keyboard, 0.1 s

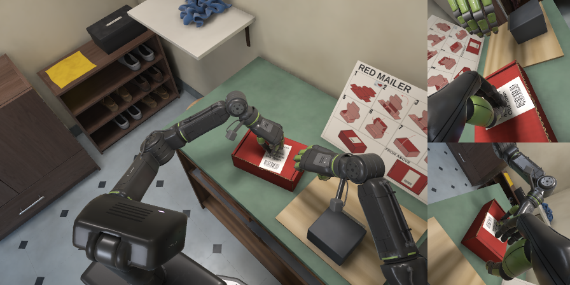R 143 855 500, 4 95 31, -84 -14 52, 46, tips 15 16 124, 21 77 125, 4 78 125, -13 78 122, -27 80 109. L 38 928 635, 2 100 -1, -91 2 40, 0, tips 13 -42 122, 22 -50 125, 3 -50 126, -13 -51 121, -28 -53 109. Base. Camera 1025, -14 79 60, 99 17 0

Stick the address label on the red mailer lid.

R> d4 s3 e3 j2 z3 thumb 0 -2 0 index 0 1 0 ring 0 2 0 little 0 2 0
